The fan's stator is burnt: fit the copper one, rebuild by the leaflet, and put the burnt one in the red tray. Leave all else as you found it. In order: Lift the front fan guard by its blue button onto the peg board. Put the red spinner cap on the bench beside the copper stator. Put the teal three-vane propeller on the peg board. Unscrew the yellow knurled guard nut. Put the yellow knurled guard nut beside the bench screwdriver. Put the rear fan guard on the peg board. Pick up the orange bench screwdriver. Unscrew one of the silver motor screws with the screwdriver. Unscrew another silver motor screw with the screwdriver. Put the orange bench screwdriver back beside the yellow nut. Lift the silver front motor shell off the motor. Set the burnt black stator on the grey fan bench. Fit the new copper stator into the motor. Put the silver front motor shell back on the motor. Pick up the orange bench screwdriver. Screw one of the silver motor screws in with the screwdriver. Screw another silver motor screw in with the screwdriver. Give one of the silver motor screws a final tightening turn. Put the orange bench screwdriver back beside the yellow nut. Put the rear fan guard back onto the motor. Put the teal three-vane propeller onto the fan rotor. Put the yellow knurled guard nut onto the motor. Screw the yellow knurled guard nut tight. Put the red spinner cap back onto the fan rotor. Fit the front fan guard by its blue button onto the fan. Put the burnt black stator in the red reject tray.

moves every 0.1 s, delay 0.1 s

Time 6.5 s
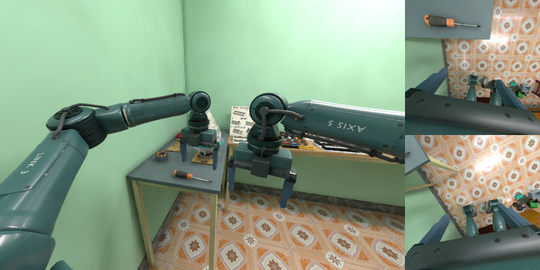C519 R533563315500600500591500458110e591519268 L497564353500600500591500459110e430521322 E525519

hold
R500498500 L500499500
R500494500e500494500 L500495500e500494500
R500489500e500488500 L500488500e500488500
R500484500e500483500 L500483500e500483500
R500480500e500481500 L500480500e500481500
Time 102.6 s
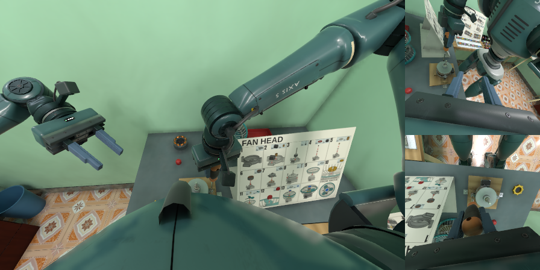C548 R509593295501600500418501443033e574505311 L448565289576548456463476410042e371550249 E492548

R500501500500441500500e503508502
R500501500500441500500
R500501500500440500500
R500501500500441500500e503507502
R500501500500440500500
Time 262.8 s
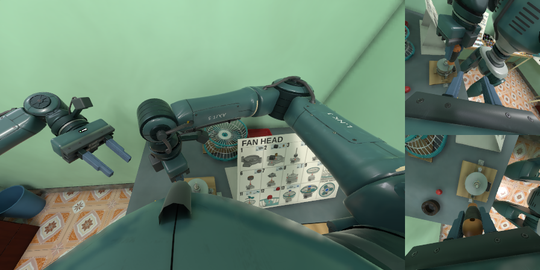C548 R482593293502600501532500405033e551545319 L449574290576548456463475410042e372555248 E492548

R500503499499560500500
R500503499499560501500
R500503499500561501500
R499503499500560501500
R499503499500559501500
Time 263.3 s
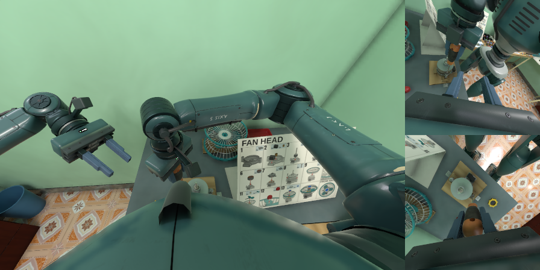C548 R482593293501600498436499423033e552547319 L449574290576548456463475410042e372555248 E492548

R499503500499560501500
R499503500499560501500
R499503500500557500500
R500503500500535500500
R500503501500513500500
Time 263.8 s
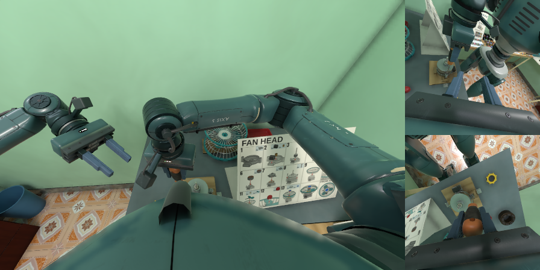C548 R481593293498600498404499527033e553551318 L449574290576548456463475410042e372555248 E492548

hold
hold
R500499500
R500496500e502493502
R500496500e500489502
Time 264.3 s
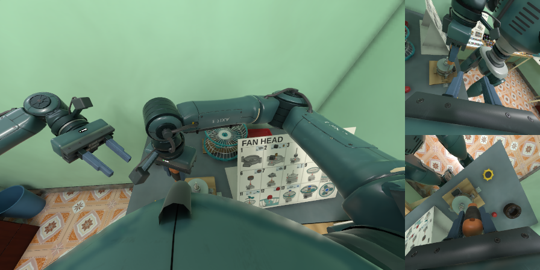C548 R482592293498600498405499531033e553551318 L449574290576548456463475410042e372555248 E492548

R500498500500496500500e502489502
R500499500500475500500
R501499501500453500500
R501500500500443500500
R500500500500442500500
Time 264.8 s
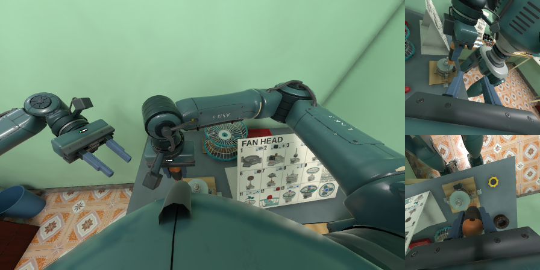C548 R482592293499600498401499484033e553546319 L449574290576548456463475410042e372555248 E492548

R500500501500441500500
R500500501500441500500
R500500500500442500500
R500500500500442500500
R500500501500442500500
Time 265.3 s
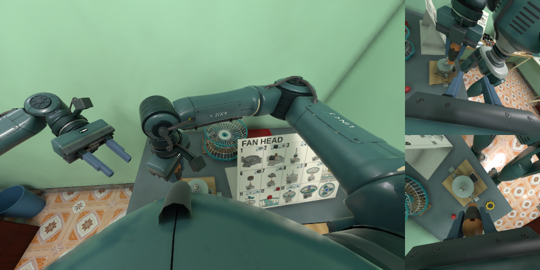C548 R482592293502600498482499402033e552543319 L449574290576548456463475410042e372555248 E492548

R500500501501441500500
R500500501501441500500
R499500500500441499500
R499499500500441499500
R499499500500441500500
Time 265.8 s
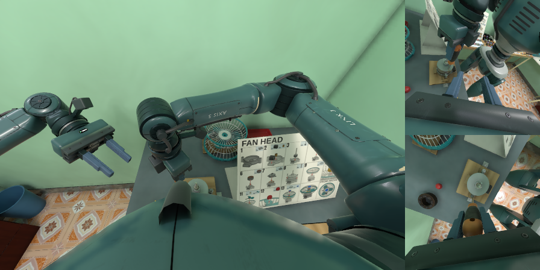C548 R482592293502600502581499441033e551541319 L449574290576548456463475410042e372555248 E492548

R499500500500441500500
R499500500500441500500
R500500500500441500500
R500500500500441499500
R499500499500442499500
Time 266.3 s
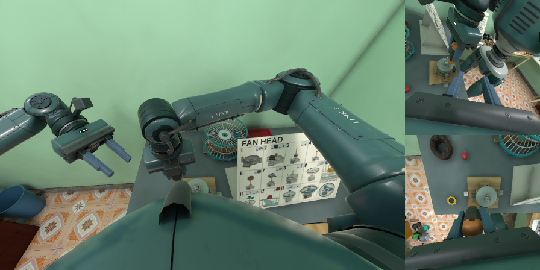C548 R481592293500600503593499537033e552539319 L449574290576548456463475410042e372555248 E492548

R499500499500441500500
R500500500500441500500
R500500500501445500500
R500503499500466500500
R500505499500492500500
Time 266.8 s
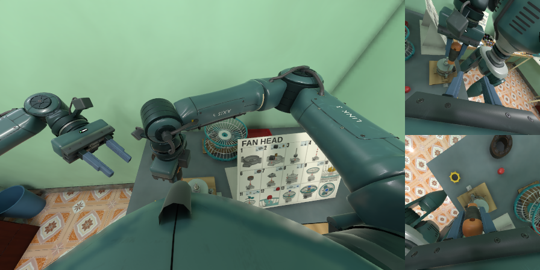C548 R481593293497600501511499599033e553539320 L449574290576548456463475410042e372555248 E492548

R500504500500523500500
R500504500500547500500
R500504501500557500500
R501503501499560500500
R501503501499561501500e498509499
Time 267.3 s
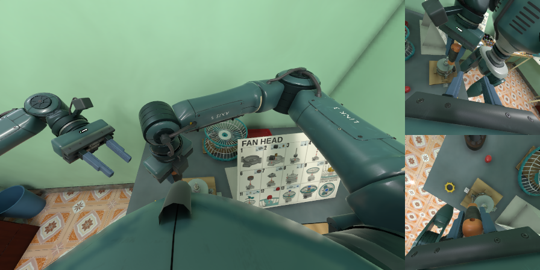C548 R481593293499600503571499570033e552539320 L449574290576548456463475410042e372555248 E492548

R501503500500560500500
R501503500499560500500
R501503500499560501500
R501503499499560501500
R501503499499561500500
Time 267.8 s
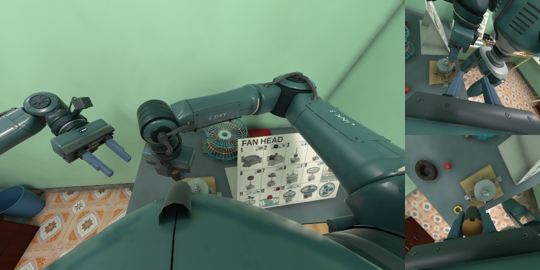C548 R481593294502600503594499467033e551542319 L449574290576548456463475410042e372555248 E492548

R501503499499560500500
R501503499499559501500
R501503499499560501500
R500503498499560501500
R500503498499561500500
